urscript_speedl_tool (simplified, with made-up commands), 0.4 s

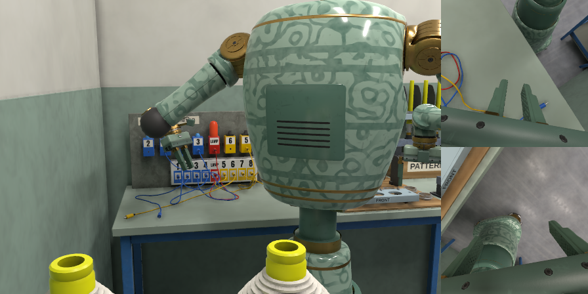R 634 337 1250, 0 100 0, 89 0 -45, 110. L -122 305 1413, 40 88 -27, -58 2 -81, 24. Base. Camera 470, 0 17 99, 100 1 0

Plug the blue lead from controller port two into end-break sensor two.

right: speedl(in_tool([0.000, 0.000, 0.000, 0.00, 0.00, 0.00]), a=5)
right: rq_move(0)
left: speedl(in_tool([-0.091, 0.152, 0.064, -0.76, 0.02, 1.34]), a=5)
left: rq_move(199)
set_base([0.000, 0.000, 0.000])
